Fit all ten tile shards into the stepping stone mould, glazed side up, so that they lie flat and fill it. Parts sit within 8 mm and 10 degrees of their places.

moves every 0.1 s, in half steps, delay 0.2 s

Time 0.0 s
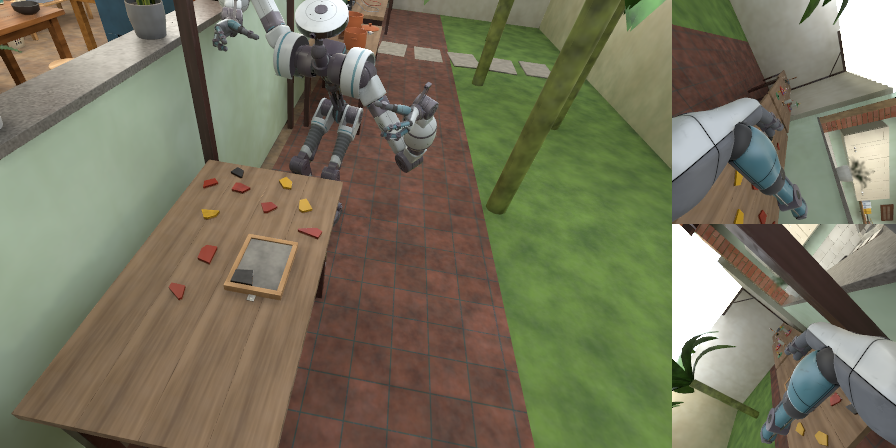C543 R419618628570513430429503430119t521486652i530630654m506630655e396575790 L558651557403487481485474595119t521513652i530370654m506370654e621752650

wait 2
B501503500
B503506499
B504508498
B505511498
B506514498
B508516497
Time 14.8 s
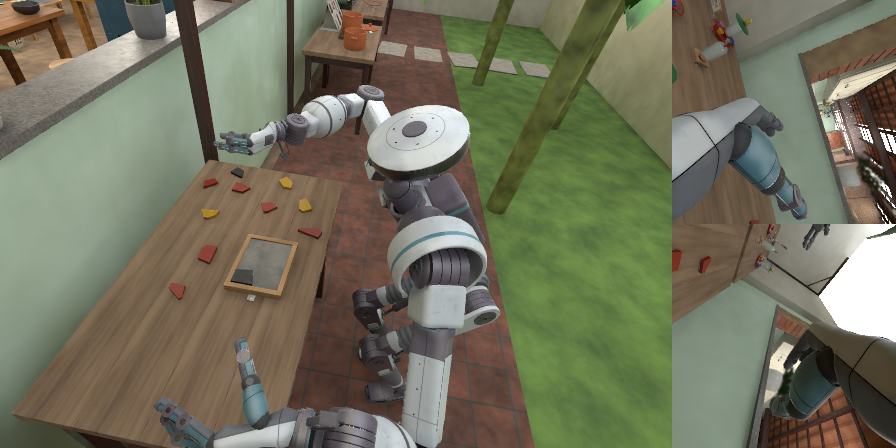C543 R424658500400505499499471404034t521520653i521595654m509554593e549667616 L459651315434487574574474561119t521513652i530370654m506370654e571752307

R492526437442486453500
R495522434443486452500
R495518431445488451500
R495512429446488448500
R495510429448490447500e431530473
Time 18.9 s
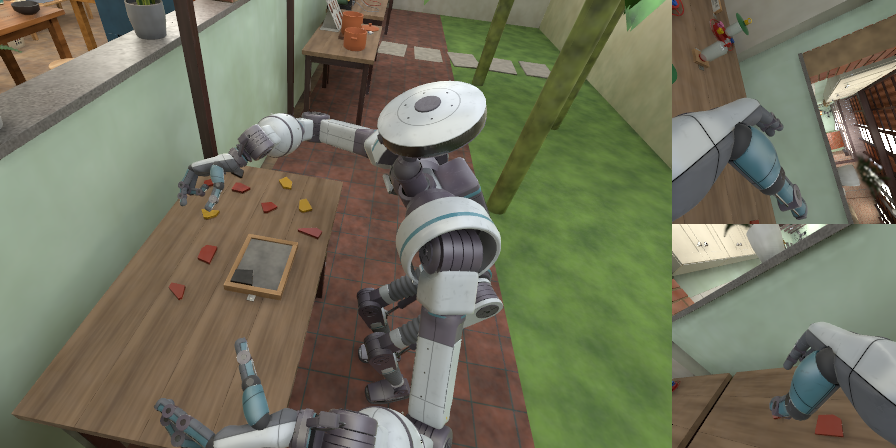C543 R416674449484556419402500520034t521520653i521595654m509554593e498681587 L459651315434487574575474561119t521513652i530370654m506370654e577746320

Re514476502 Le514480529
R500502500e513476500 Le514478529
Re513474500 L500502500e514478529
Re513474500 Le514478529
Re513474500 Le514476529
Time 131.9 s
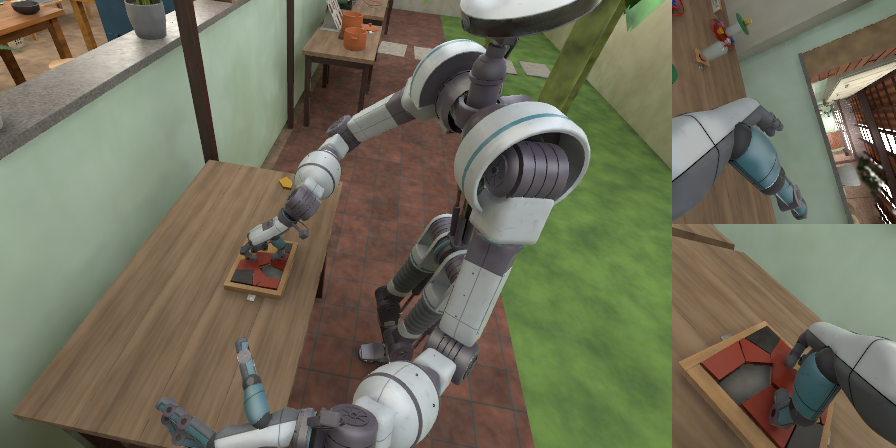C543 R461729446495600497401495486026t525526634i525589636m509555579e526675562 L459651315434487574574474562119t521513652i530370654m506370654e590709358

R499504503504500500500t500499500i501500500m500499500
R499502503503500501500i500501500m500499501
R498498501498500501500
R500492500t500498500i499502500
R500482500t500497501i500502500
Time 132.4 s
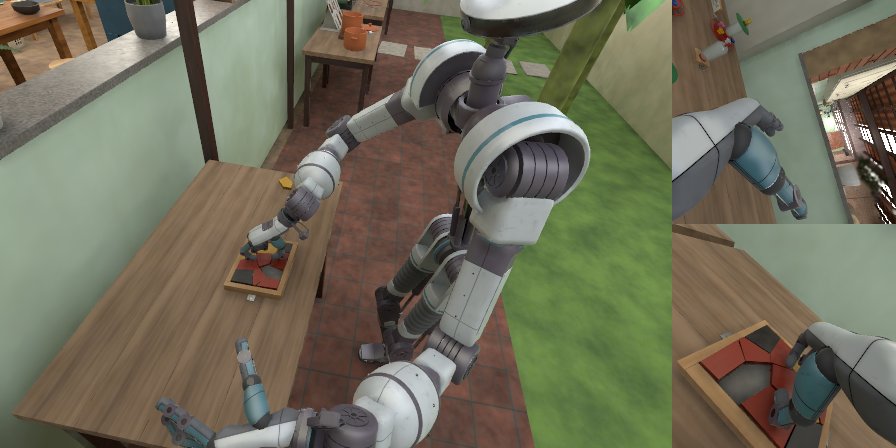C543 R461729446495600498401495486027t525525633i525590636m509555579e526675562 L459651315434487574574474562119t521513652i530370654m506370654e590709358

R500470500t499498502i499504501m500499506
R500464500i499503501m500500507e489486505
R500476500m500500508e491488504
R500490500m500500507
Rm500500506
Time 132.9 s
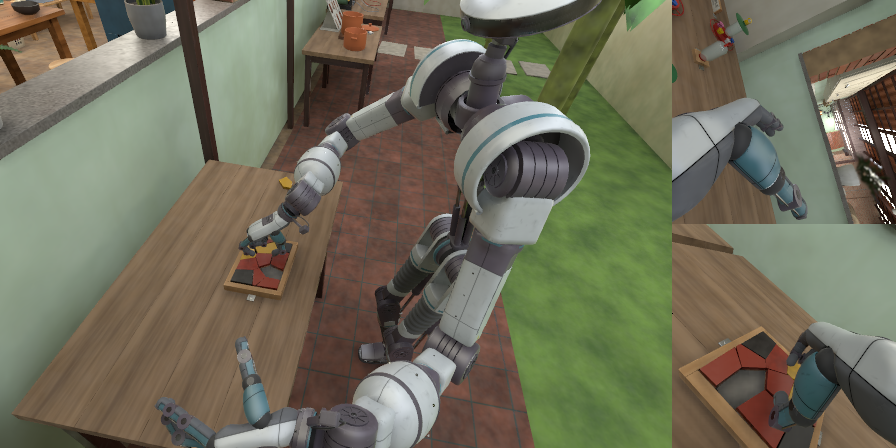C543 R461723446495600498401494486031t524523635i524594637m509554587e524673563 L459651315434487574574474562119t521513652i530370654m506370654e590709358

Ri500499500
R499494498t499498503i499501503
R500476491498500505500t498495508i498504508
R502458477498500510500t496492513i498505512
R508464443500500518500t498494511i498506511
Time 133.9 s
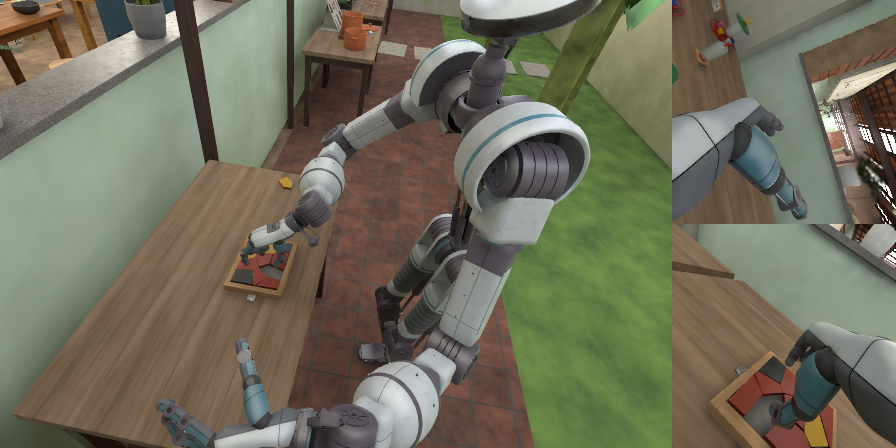C543 R462718428478598497403478487044t520513651i521602652m509554592e521680548 L459651314434487574574474562119t521513652i530370654m506370654e590709358

Rt500501500
hold
R500502500
R501514497
R501526497499500498500
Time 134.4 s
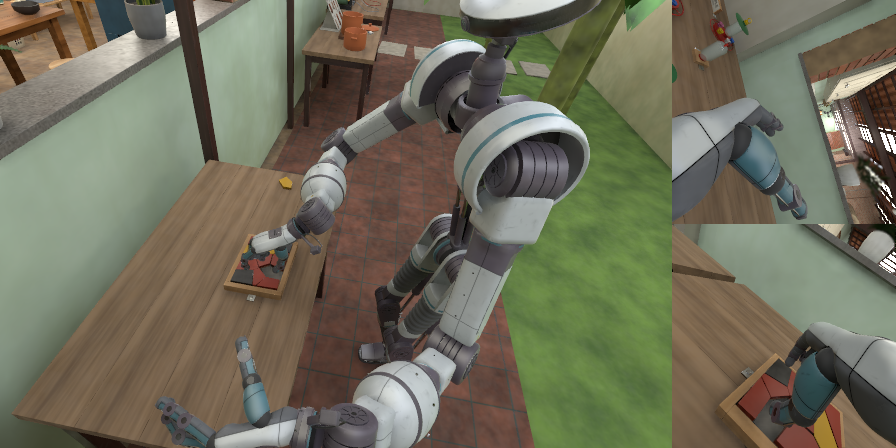C543 R462719428477597496404476487044t521514651i521602652m509554592e522681547 L459651315434487574574474562119t521513652i530370654m506370654e590709358

R502532499
R500528500
R500520500
R500510500
R498504496
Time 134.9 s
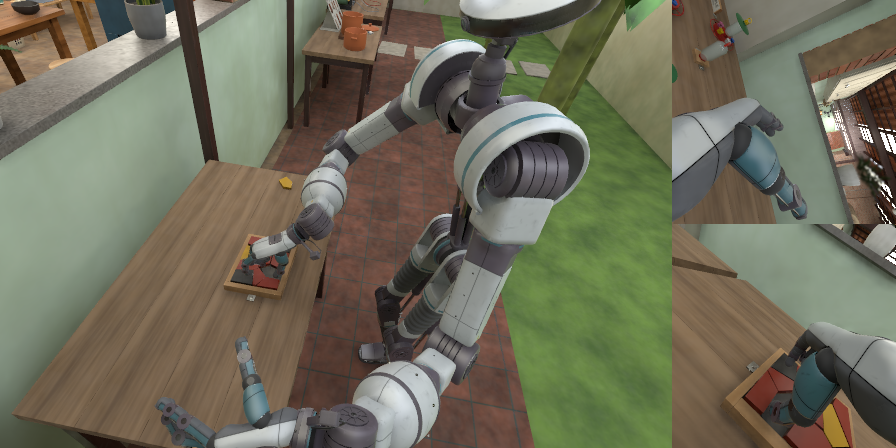C543 R462725427478597496403477487044t521514651i521602652m509554592e524683547 L459651315434487574574474562119t521513652i530370654m506370654e590709358

R499502494
R498500492
Rt504499500
hold
R500498500t504500500
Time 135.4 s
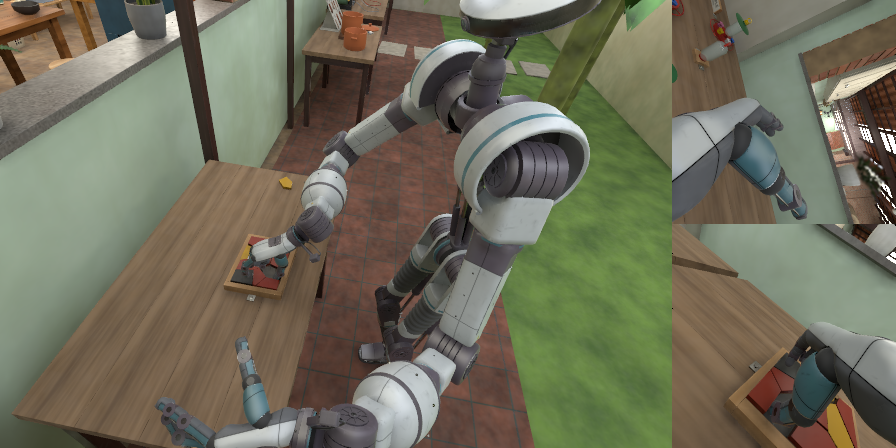C543 R462726426477597496404477487045t520513651i521602652m509554592e524684546 L459651315434487574574474562119t521513652i530370654m506370654e590709358

R500492500e492492502
R501482502t503501499
R501468502t498502499
R503464501t501501499
R500472500t497500500
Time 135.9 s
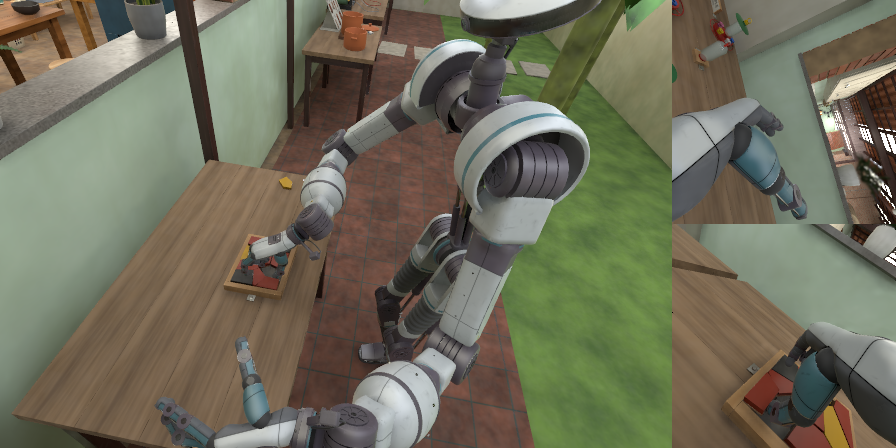C543 R462722426477597496404477487044t523514650i521602652m509554592e522682547 L459651315434487574574474562119t521513652i530370654m506370654e590709358

Rt499499501
Rt497499501
R500500500
R500500504502498499500t501501499i501499497
R501498530502486499500t502504494i501496492
R502498564501470497500t502504493i501496492
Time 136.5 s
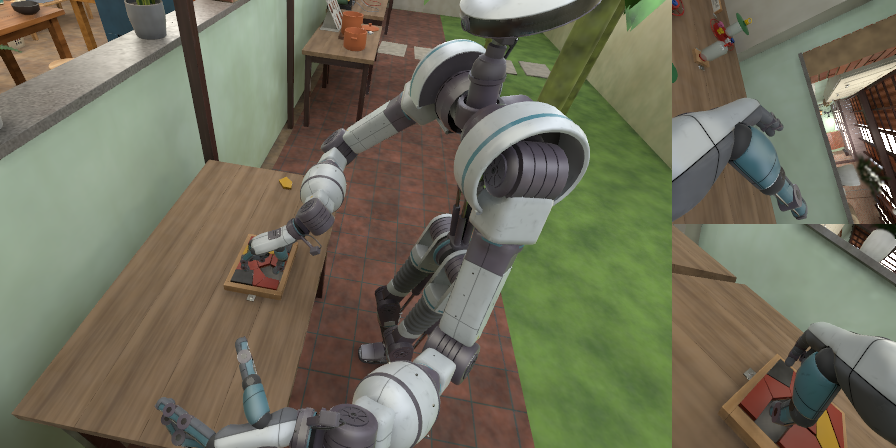C543 R462719427477597496404477487044t520513651i521602652m509554592e522681547 L459651315434487574574474562119t521513652i530370654m506370654e590709358

R502498597498452496500t501504492i501496492e546436640
R504496614500440496500t502505492e566424655
R507496615500432496500t500505498i500496499m500500499e555396651
R504492605500432496500t500501498i500499498m500500501e528368631
R502494590500438496500t500501500i500499500e508364603
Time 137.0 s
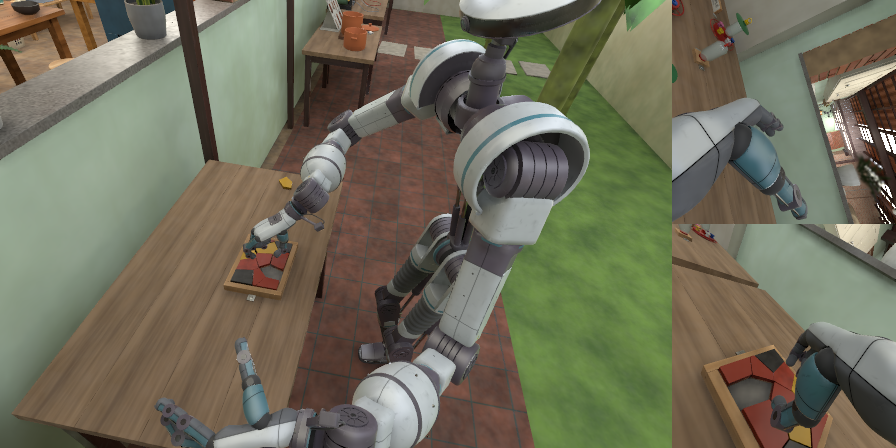C543 R463718446482598491414480453034t523520640i523595641m509554592e531664578 L459651315434487574574474562119t521513652i530370654m506370654e590709358

R500494578499444494500t501505499i501496499m500500498
R500496569499450494500t500500499i500501500m499500500
R499494558498458496500t500501500i500498499m500500499
R499496549498464496500t500497498i500503499m500500501
R499498545501466497500i500502499
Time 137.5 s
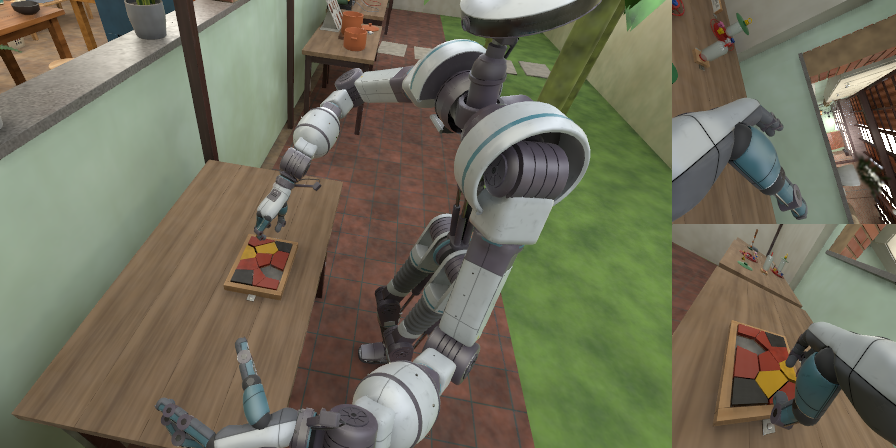C543 R464718466490599486448483416030t523524639i524593640m508554592e531635596 L459651315434487574574474562119t521513652i530370654m506370654e590709358

R499498545503466496500i500502499m500500501
R500498542503466496500t500500499
R500496542501466497500e498482505
R500498542501466497500e502492504
R500498547502460499500e501500502
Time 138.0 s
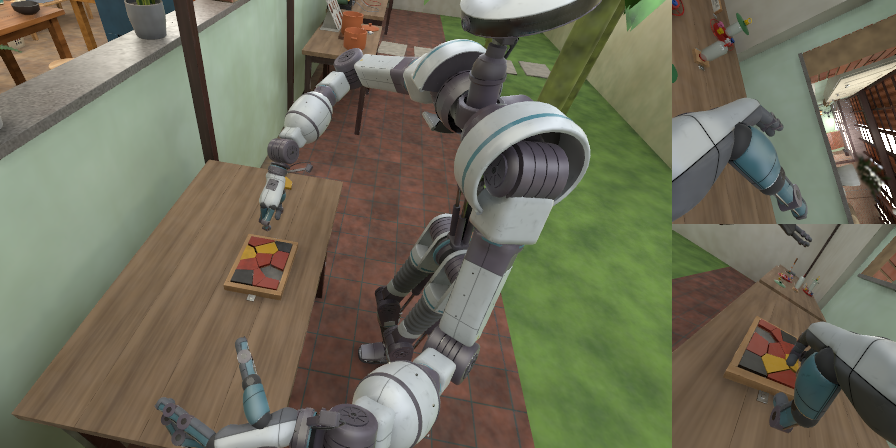C543 R465717478496599485475485404032t523522637i524595638m508554593e529625599 L459651315434487574574474562119t521513652i530370654m506370654e590709358

R502496559504448498500e498504496
R504498573504438498500e492504493
R502494577504432498500e483502488
R503500579504430500500e474502484
R503498579506430499500e472500483
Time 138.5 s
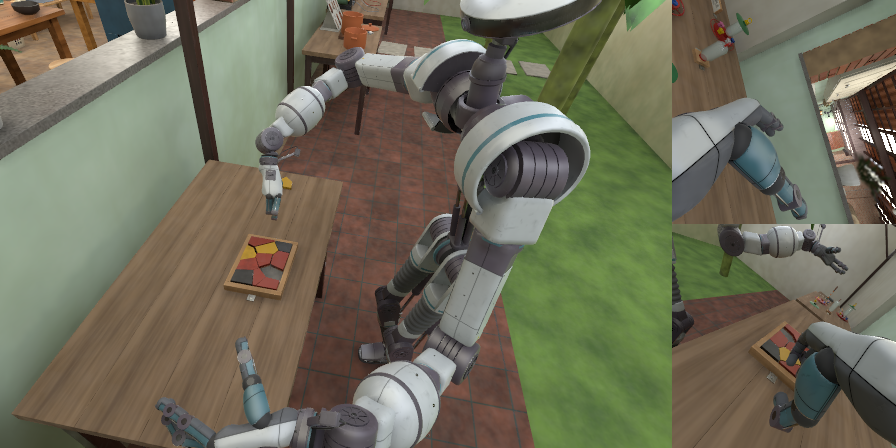C543 R466716493502599487518487403032t523522637i524595638m508554593e529625598 L459651315434487574574474562119t521513652i530370654m506370654e590709358

R503496581506432499500e472496483
R505498580507432501500e472494483
R506500581505432502500e474494484
R503496585505430502500e480492485
R504498587505430502500e484488490
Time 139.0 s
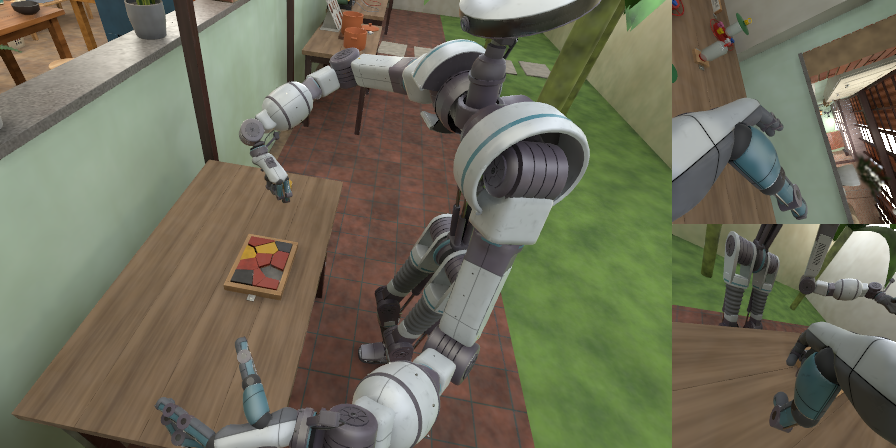C543 R467716513506600492571491430032t523522637i524595638m508554593e523624595 L459651315434487574574474562119t521513652i530370654m506370654e590709358

R505498589506432504500e485478496
R508500594506432504500e493476503
R506502599506432504500e503480507
R506516599504432505500e511488508
R508546594503432505500e511498508
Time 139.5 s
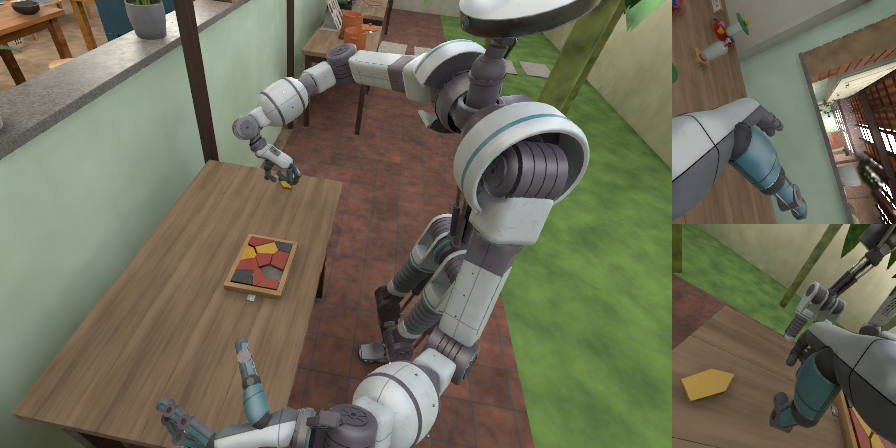C543 R468715537505600497598495483032t523522637i524595638m508554593e522619595 L459651315434487574574474562119t521513652i530370654m506370654e590709358

R508570581504438503500
R506572559504454503500
R500554538504472503500
R500530518504488503500
R500510504
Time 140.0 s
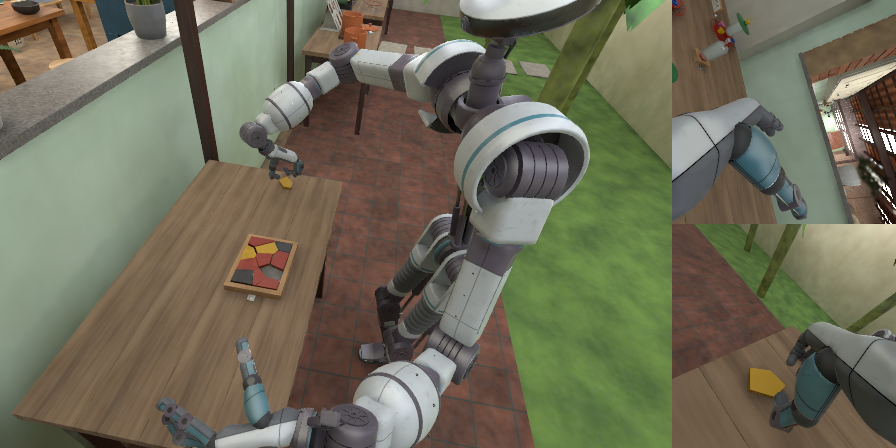C543 R470728556503600499594498533032t523522637i524595638m508554593e524621596 L459651315434487574574474562119t521513652i530370654m506370654e590709358

hold
R501500502
hold
hold
R501500502
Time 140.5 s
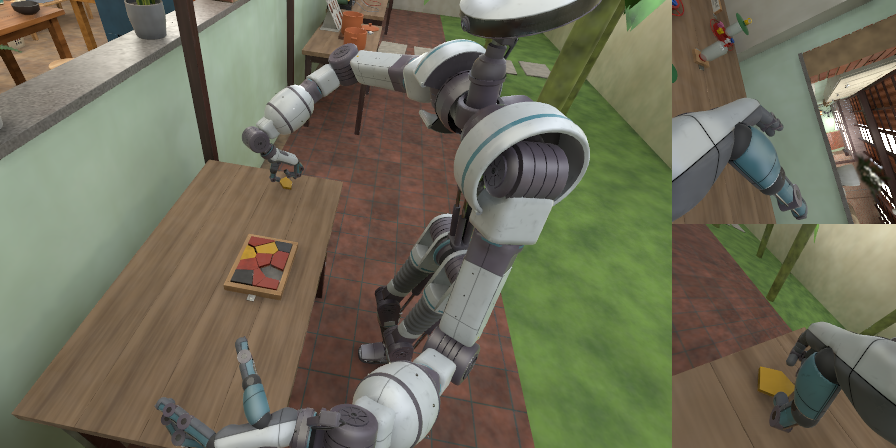C543 R470731558502600501593498535032t523522637i524595638m508554593e524622596 L459651315434487574574474562119t521513652i530370654m506370654e590709358

R501500502
hold
hold
R500514500
R498528501501500502500
R499534503
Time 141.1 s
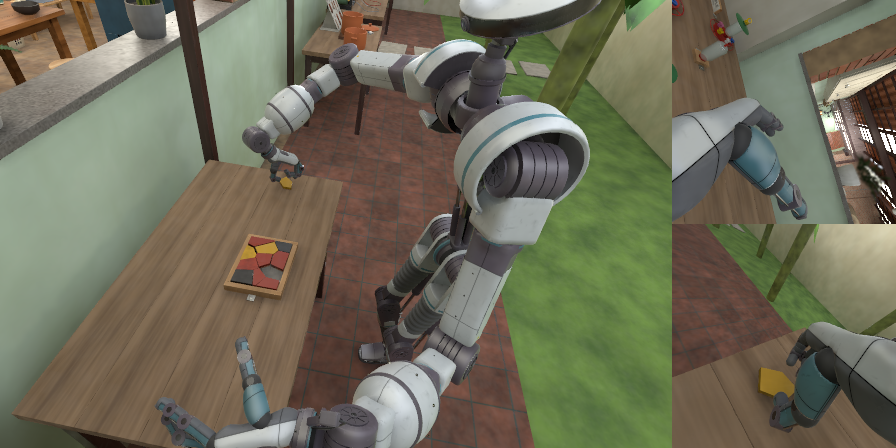C543 R470731558502600501594498535032t523522637i524595638m508554593e524622596 L459651315434487574574474562119t521513652i530370654m506370654e590709358

R498528501
R500516500
hold
R500500500
hold
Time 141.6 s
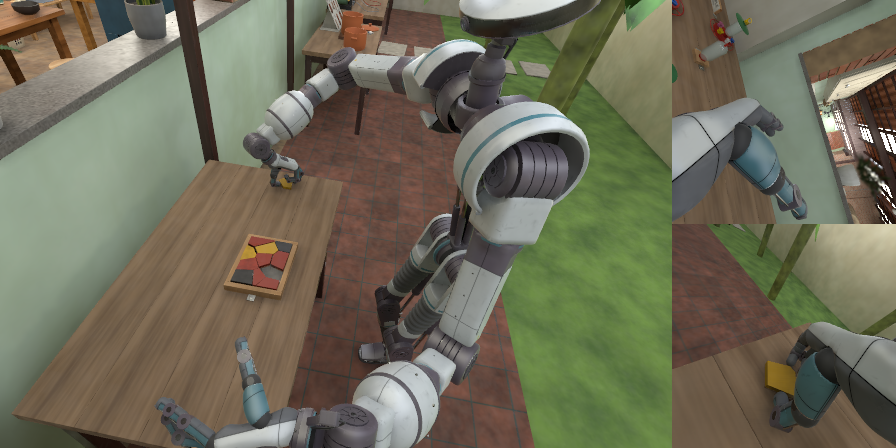C543 R469737558501600501594498535032t523522637i524595638m508554593e523625594 L459651315434487574574474562119t521513652i530370654m506370654e590709358

hold
hold
hold
R499498498
hold
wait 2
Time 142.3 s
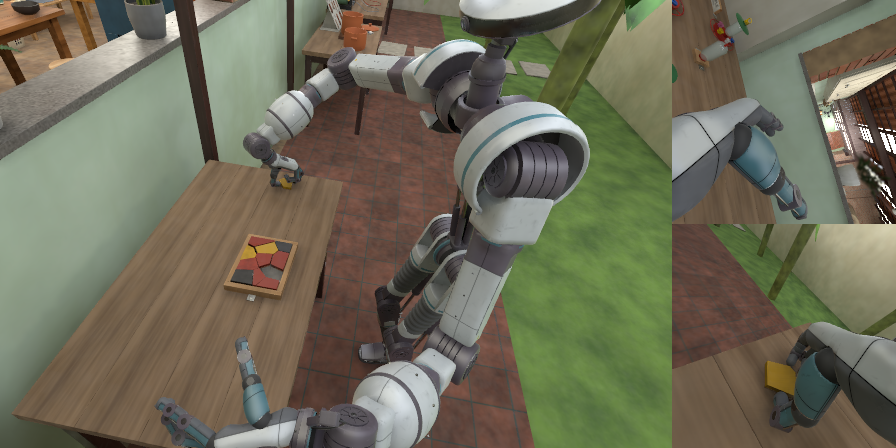C543 R469737558501600501594499535032t523522637i524595638m508554593e523625594 L459651315434487574574474562119t521513652i530370654m506370654e590709358

Rt501501497i501498497
R500502500503500501500t501505497i501495497
R500500500500500500500
R500500500497500499500t500504499i500496499
Rt500500499i500499499
R500500500501500502500t501504499i501496498m500500497
Rt501507498i501493497m500499496
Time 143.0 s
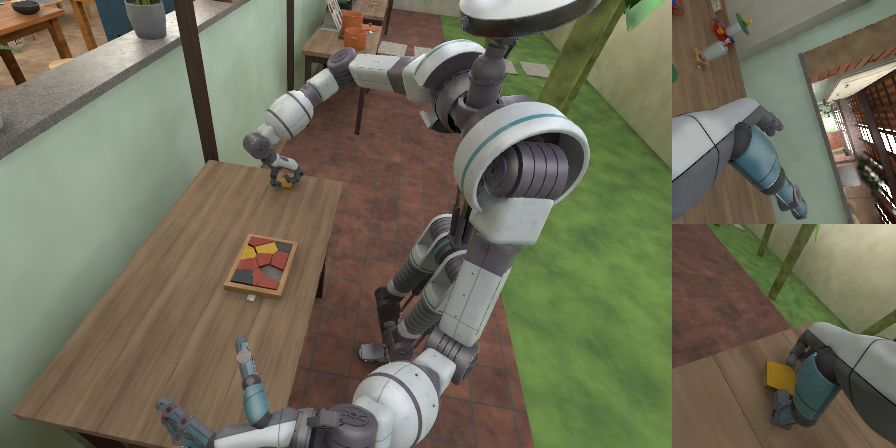C543 R469737558501600501594499535027t524525634i525591636m508554593e523625594 L459651315434487574574474562119t521513652i530370654m506370654e590709358

Rt500508498i501492497
R500500500t500509497i501491498m500500496
Rt500509498m500500496
Rt500506499i500495500m500500496
R500498500t500505499m500500496
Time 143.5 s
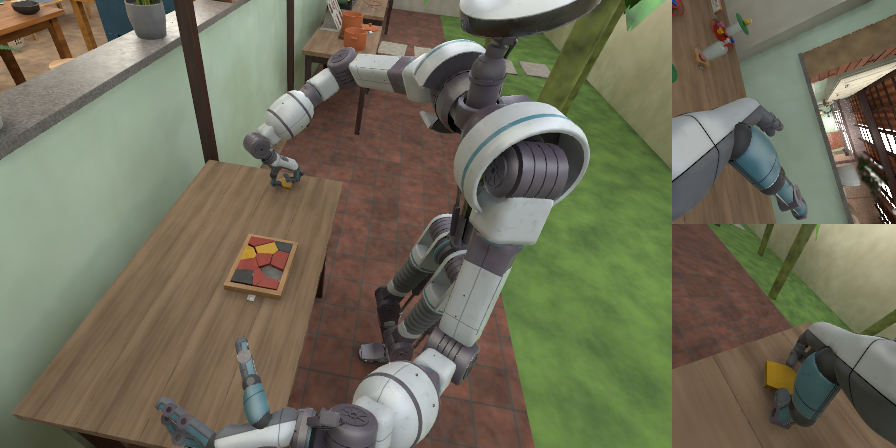C543 R469737558501600501594499535024t524527633i525589634m508554588e523624594 L459651315434487574574474562119t521513652i530370654m506370654e590709358

R500496500t500503499i500497500m500501497
R500492500m500501500
R500490500
R500488500t500504499i500495499m500500502
R500490500i501495498
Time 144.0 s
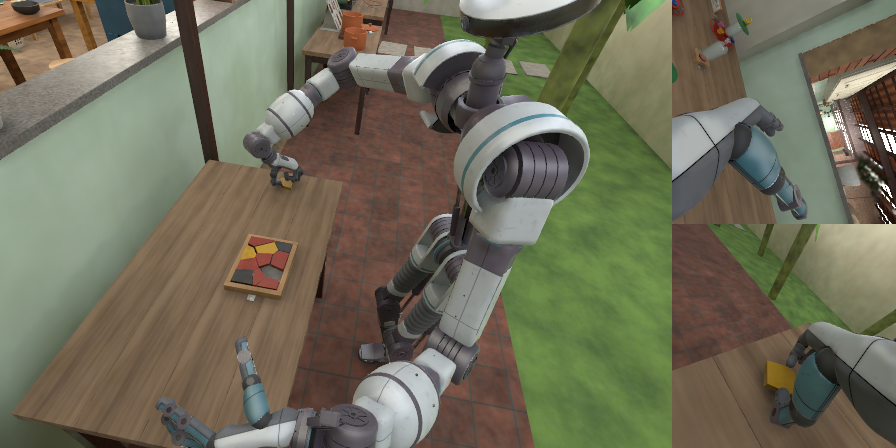C543 R469736558501600501594499535024t524527633i525589635m508555584e523624595 L459651315434487574574474562119t521513652i530370654m506370654e590709358

R500494500t500505499i501494498
Rt500506499m500500499
R500498500
Rt501507498i501492497m500500497
hold
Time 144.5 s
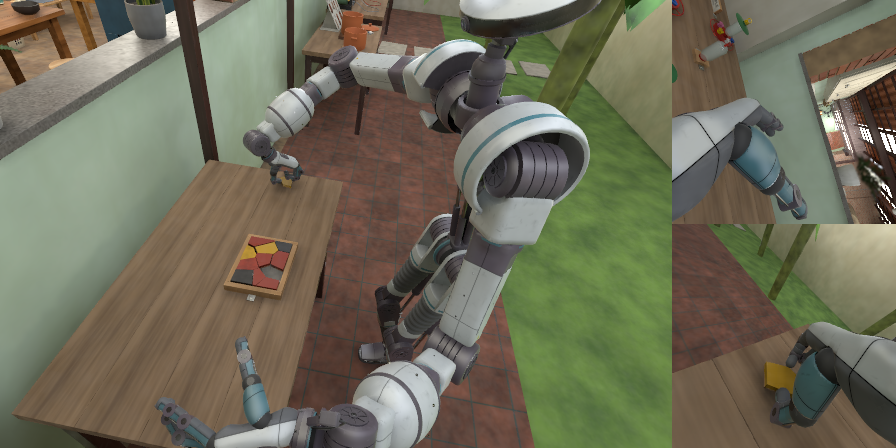C543 R469734558500600501594499535024t524527634i525589636m508555584e524623595 L459651315434487574574474562119t521513652i530370654m506370654e590709358

Rt501508498i501491497m500501497
R500490500
R502474499e500484504
R499458480500510500500t501509498m500500498
R498452450500526500500
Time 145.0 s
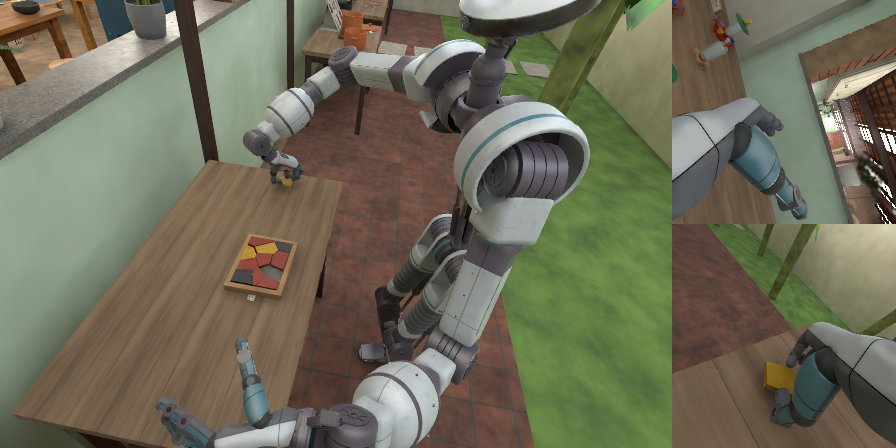C543 R469733558501600501594499535024t524527634i525589635m508556581e524622596 L459651315434487574574474562119t521513652i530370654m506370654e590709358

R498462414501542497500
R496476391501552497500
R496490382501560497500e471518472
R498494381499564498500e476516478
R497492388500566500500e485514483
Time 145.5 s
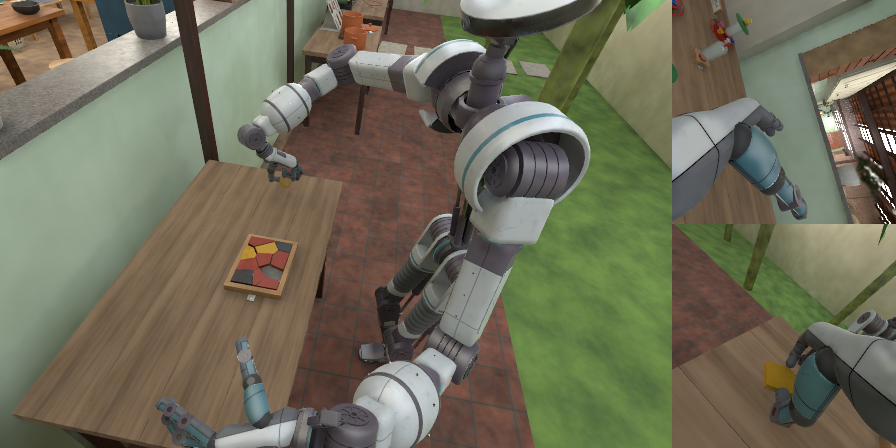C543 R469724540501600502600499505024t524528634i525589636m508556579e519623592 L459651315434487574574474562119t521513652i530370654m506370654e590709358

R500494394499568498500e493516490
R497492397497568499500e500512496
R498496399497566499500e504514498
R499494401498566501500e507512501
R498494403498566501500e509508505
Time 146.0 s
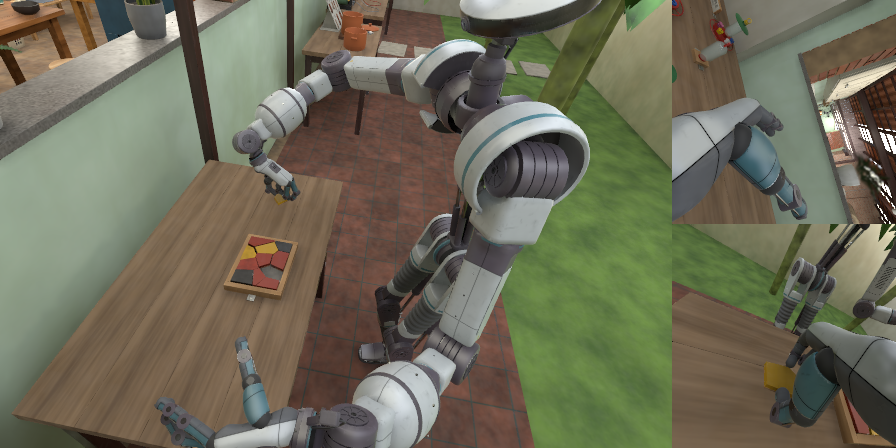C543 R469722512503600502586498448024t524528634i525589636m508556579e517627589 L459651315434487574574474562119t521513652i530370654m506370654e590709358

R499496402498566501500e509508505
R498496403496568502500e509508505
R497494402496568502500e506506504
R499496402496566500500e501506497
R499500402498564501500
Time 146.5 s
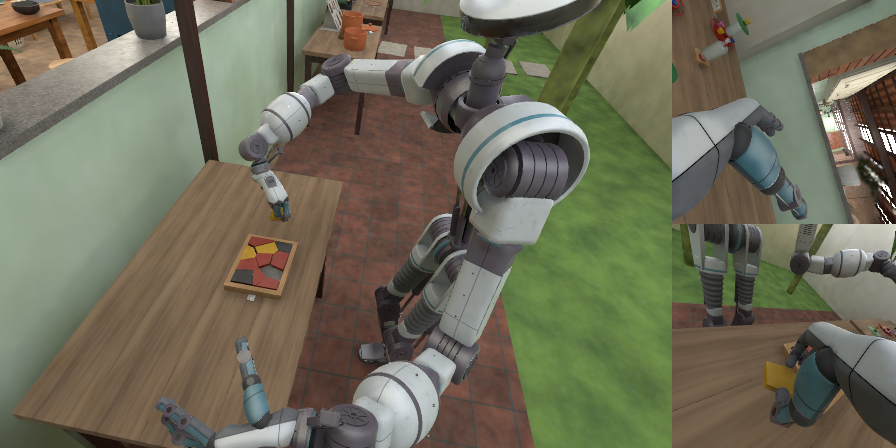C543 R468721487504600501542499409024t524528634i525589636m508556579e518628589 L459651315434487574574474562119t521513652i530370654m506370654e590709358

R497498406498560501500
R499502411496556502500
R500500422496546502500
R501500433499538503500
R501500437499534503500
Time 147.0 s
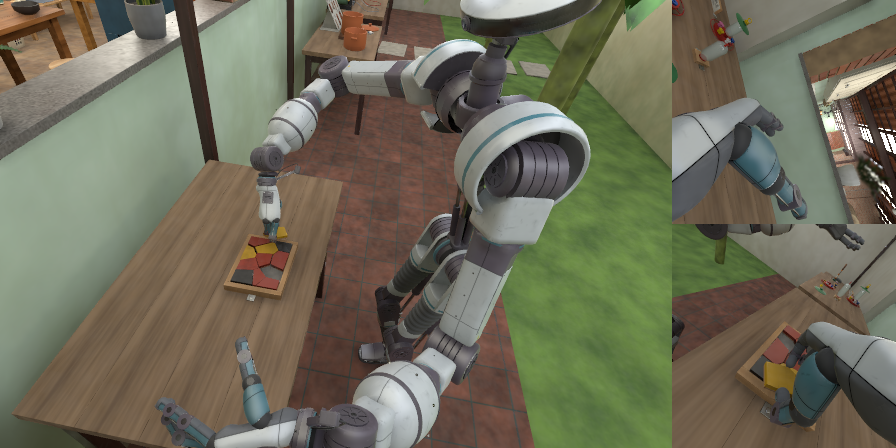C543 R468721463504600498491499400024t524528634i525589636m508556579e514630584 L459651315434487574574474562119t521513652i530370654m506370654e590709358

R501502433498534501500e482528471
R499504416498540501500
R498508403499544503500
R499518411499536503500
R498522436499524503500
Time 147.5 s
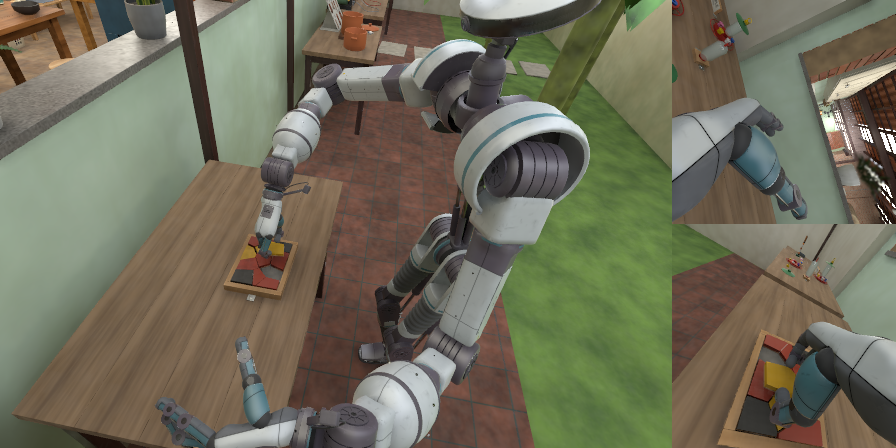C543 R468721444504600497459498409024t524528634i525589636m508556579e508641574 L459651315434487574574474562119t521513652i530370654m506370654e590709358

R498518468
hold
R500500500499500503500
hold
hold
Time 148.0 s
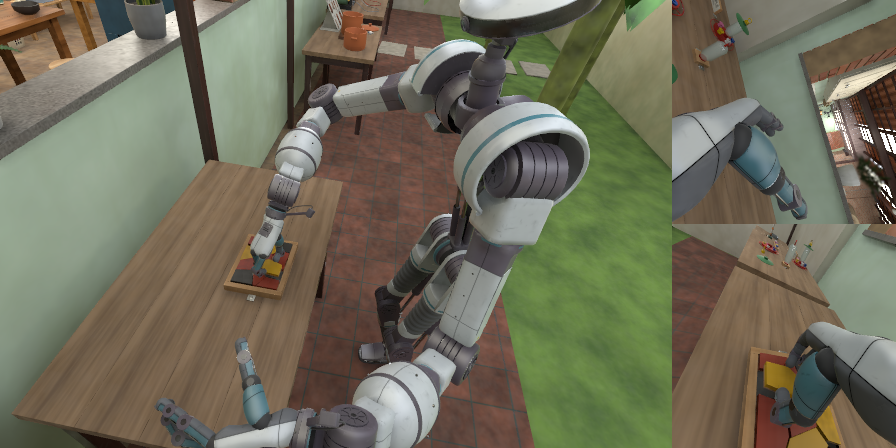C543 R467724433502600496446498416024t524528634i525589636m508556579e507649567 L459651315434487574574474562119t521513652i530370654m506370654e590709358

R503502501499498503500
R505504502
R505510502
R503514501
R500518500
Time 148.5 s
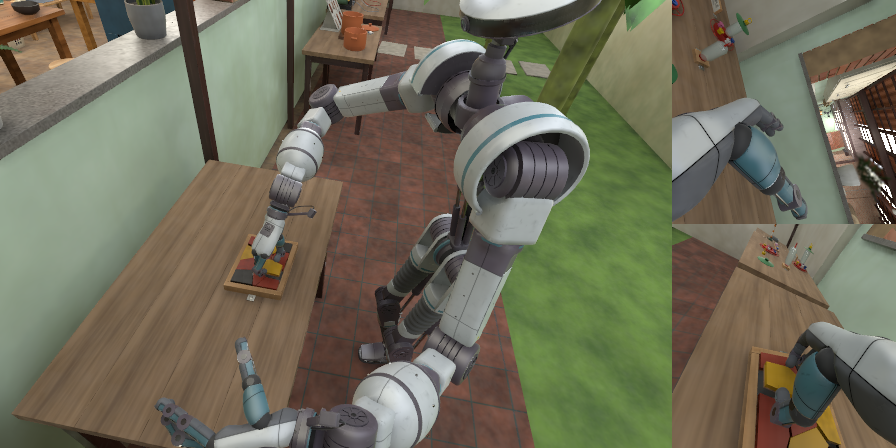C543 R468725433501600495447496415024t524528634i525589636m508556579e508650568 L459651315434487574574474562119t521513652i530370654m506370654e590709358

R499518498
R499516498
R500514500
hold
R500504500
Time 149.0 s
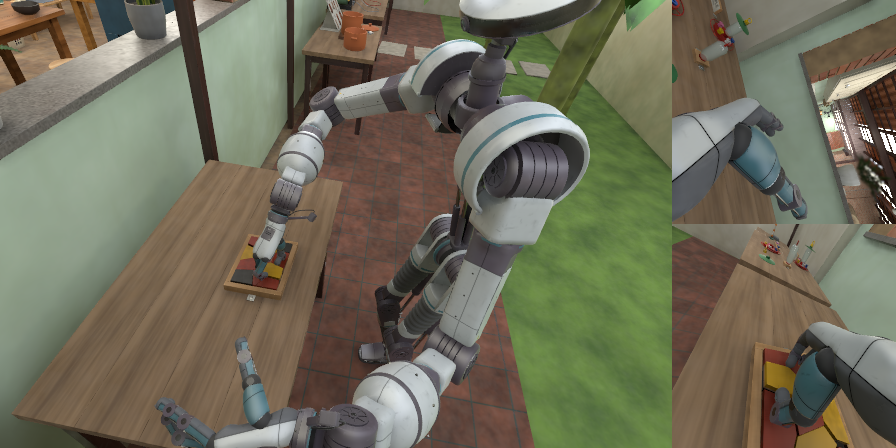C543 R468729433501600495447496415024t524528634i525589636m508556579e509652567 L459651315434487574574474562119t521513652i530370654m506370654e590709358

R500502500
hold
Rt500507498i501493497
R500502500501500502500t500502499i500497499
R498502501502500504500t500499500i500501500
R498500501501500502500
R499498503499500498500t500499500i500501500
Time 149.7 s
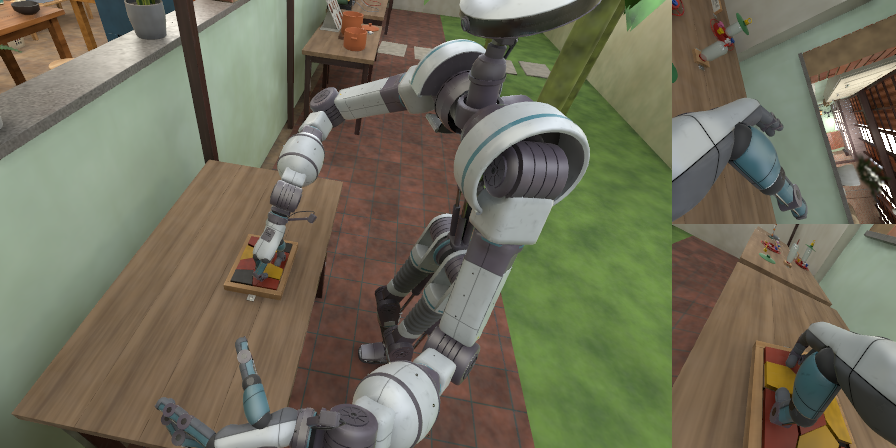C543 R468730433500600496447496415024t524527633i525589635m508556579e509652567 L459651315434487574574474562119t521513652i530370654m506370654e590709358

R498490501t500498500i500502500
R500482500t500496501i500504500m500499503
R502470499i499504502m500500507
R500464500i499502501m500500507e492476506
R500472500m500500508e491480504
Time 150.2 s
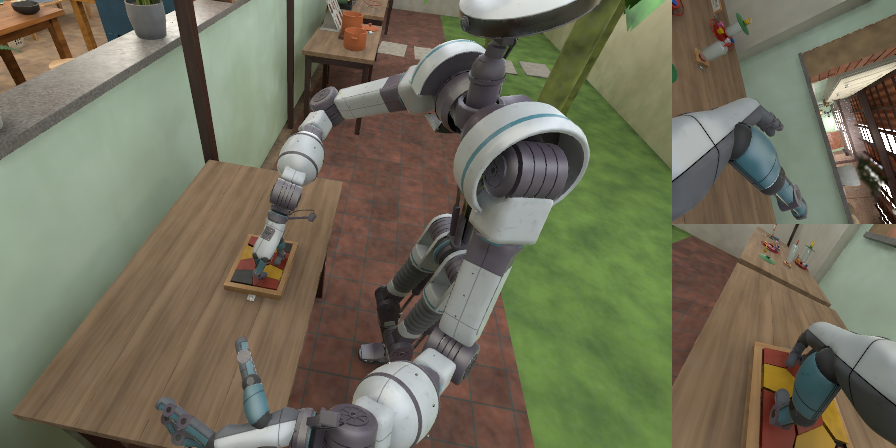C543 R468727433500600495447496415029t524524634i525592636m508555581e509651568 L459651315434487574574474562119t521513652i530370654m506370654e590709358

Rm500500506
Rm500499505
Rm500500503
R497498499
Rm500500501
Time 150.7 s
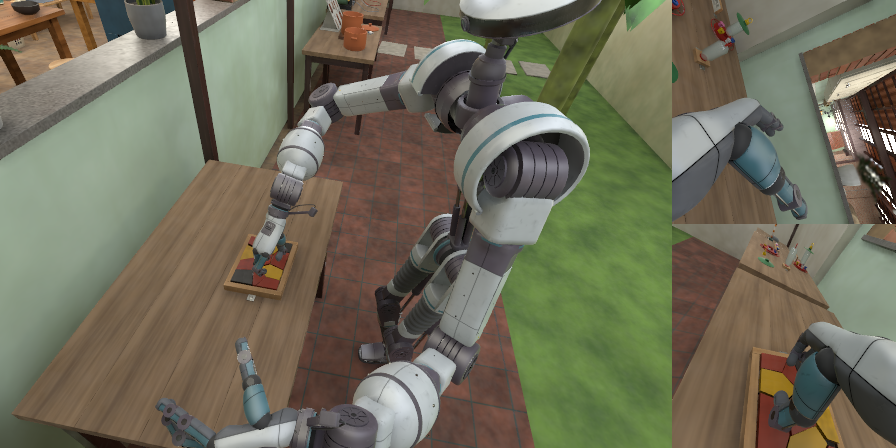C543 R468723433500600495447496415031t524523634i524593637m508554591e508648568 L459651315434487574574474562119t521513652i530370654m506370654e590709358

R498484501498504496500t497497506i499503505
R497456504494514492500t496493512i498507511
R489432519489530486500t497493515i497509516
R480426541483548479500t500492512i499508512
R470438561477562476500t503490507
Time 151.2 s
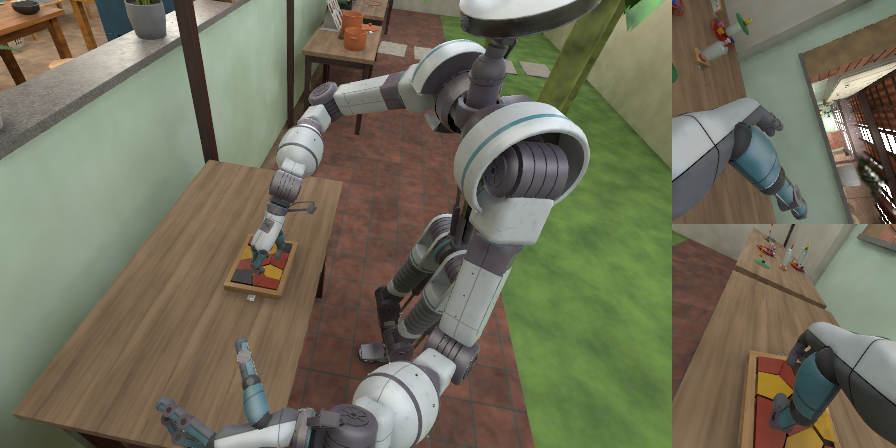C543 R468717434504600492441496419039t521518643i522599645m508554593e509647571 L459651314434487574574474562119t521513652i530370654m506370654e590709358

R465460575471566476500t502489503i500509502
R464480582468568480500t500488501i500512500e577502567
R464488582465568483500t499490500i500511500
R466490581463568489500t498494500
R471494578463566493500t499497500
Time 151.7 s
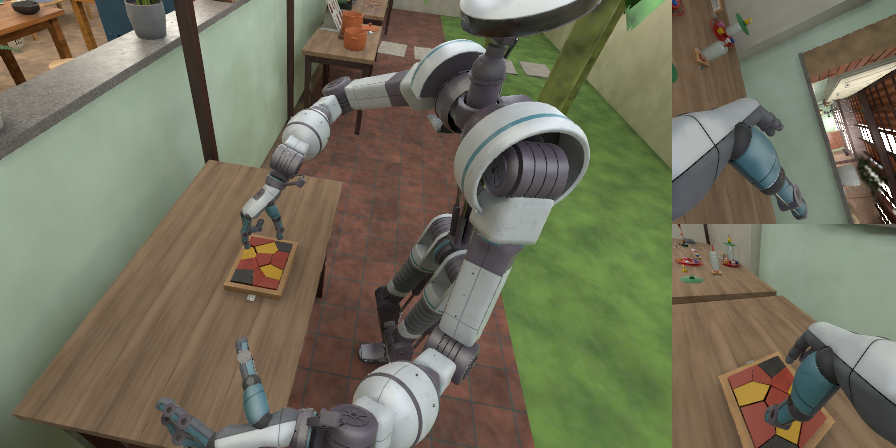C543 R460705450512593464407498463063t523502654i521615655m508554593e526646587 L459651315434487574574474562119t521513652i530370654m506370654e590709358

R471492578463566498500
R470492577463568502500
R469492579464568508500e588544517
R469494582466566512500e585550506
R469492579469560515500e574550497
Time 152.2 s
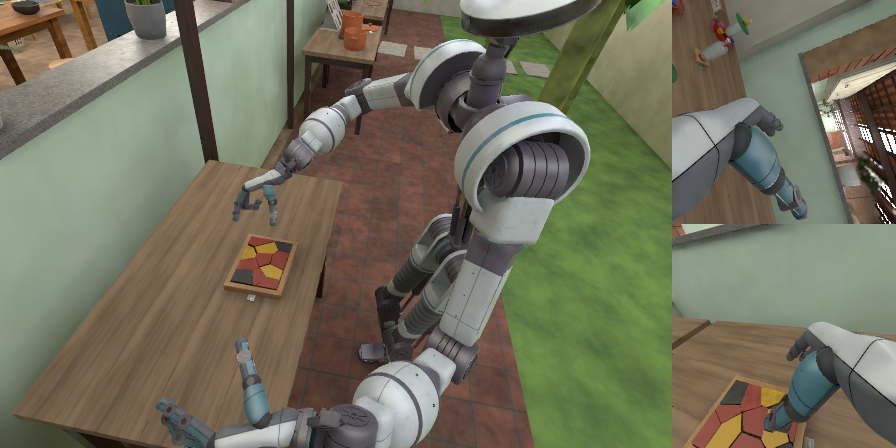C543 R450701469485575435403500522069t521497653i521619655m508554593e549654596 L459651315434487574574474562119t521513652i530370654m506370654e590709358

R473494569476548514500
R481496547485532510500
R490498520494516505500
R497500504
hold
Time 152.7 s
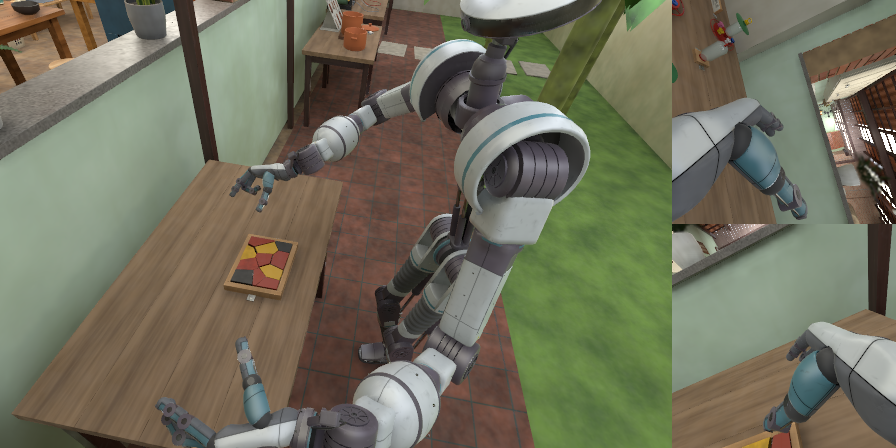C543 R442698486452557434419501559069t521497653i521619655m508554593e561662595 L459651315434487574574474562119t521513652i530370654m506370654e590709358

hold
hold
hold
hold
hold
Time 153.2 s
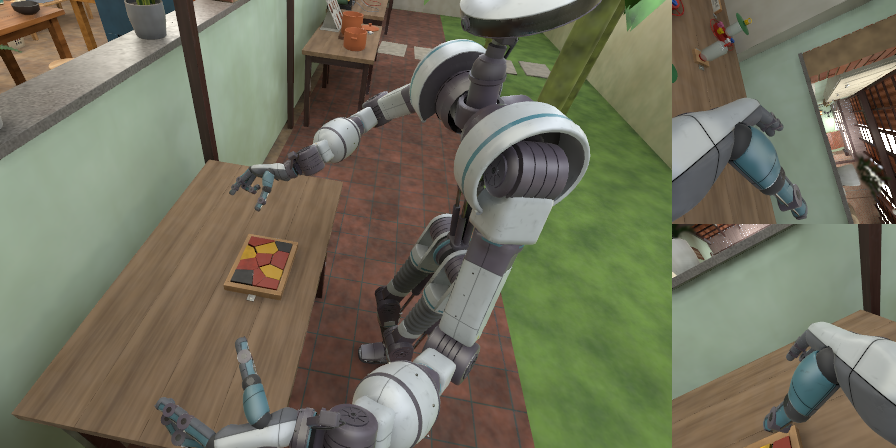C543 R442698485451557434420500560069t521497653i521619655m508554593e561662595 L459651315434487574574474562119t521513652i530370654m506370654e590709358

hold
hold
hold
hold
hold
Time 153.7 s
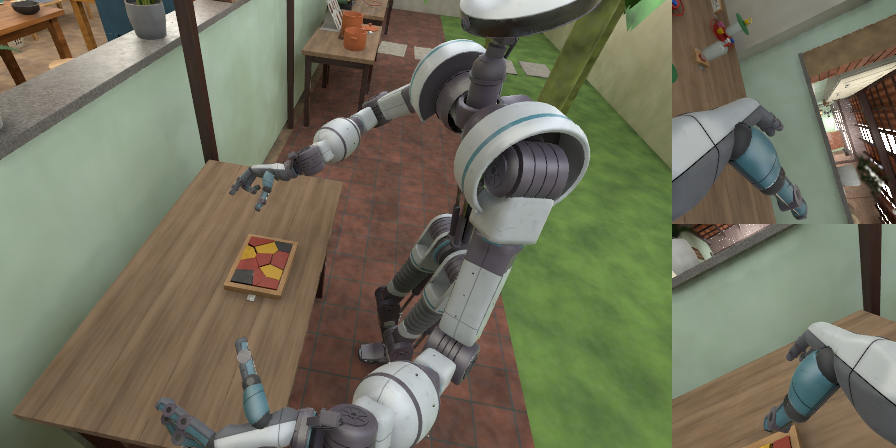C543 R442698485451557434420500560069t521497653i521619655m508554593e561662595 L459651315434487574574474562119t521513652i530370654m506370654e590709358

done
